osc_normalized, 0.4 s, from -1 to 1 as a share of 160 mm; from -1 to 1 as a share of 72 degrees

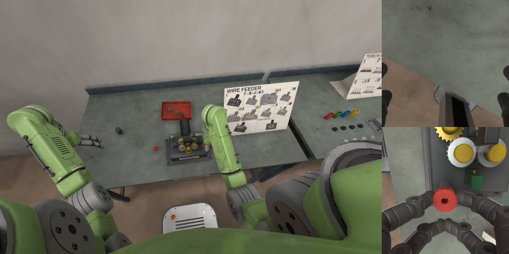R 417 -141 125, 0 0 -100, 100 1 0, 19, tips 19 -17 145, 18 17 145, -18 3 146, -18 -6 145. L 420 424 208, 0 0 -100, 49 -87 0, 126, tips 18 74 147, 18 -74 147, -18 -74 147, -18 74 147. Base. Head -8 58. Camera 102 -7 830, 52 -8 -85, -14 -99 0

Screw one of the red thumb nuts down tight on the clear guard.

[-0.010, -0.001, -0.005, 0.000, -0.001, -0.085, 0.94, 0.000, 0.000, 0.000, 0.000, 0.000, 0.000, 0.000, 0.000, 0.000, 0.000, 0.000, 0.000, 0.000, 0.000, 0.000, 0.000, 0.000, 0.000, -1.00, 0.000, 0.000, 0.000, 0.000, 0.000, 0.000, 0.000, 0.000, 0.000, 0.000, 0.000, 0.000, 0.000, 0.000, 0.000, 0.000, 0.000]
